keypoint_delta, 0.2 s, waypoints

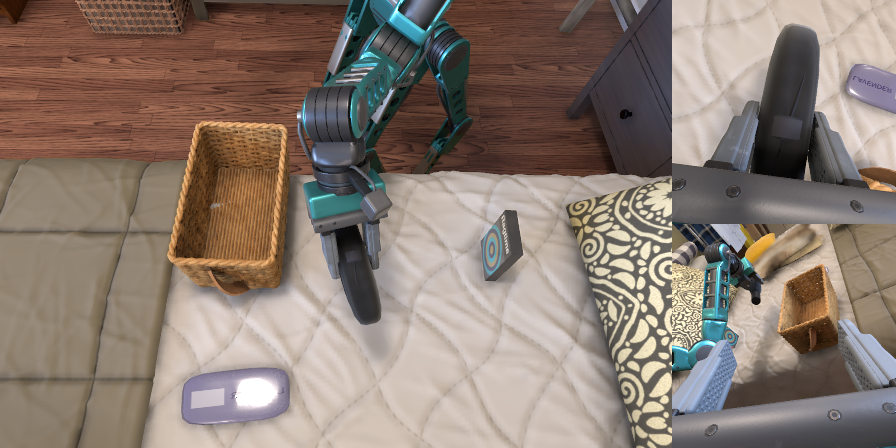R -242 401 746, 25 28 -93, -91 38 -14, 94. L 38 552 221, 14 84 -52, -97 0 -26, 46. Camera 1443, 2 89 45, 100 -3 0

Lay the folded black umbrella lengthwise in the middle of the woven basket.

R500500501 L431484551491500506475500486
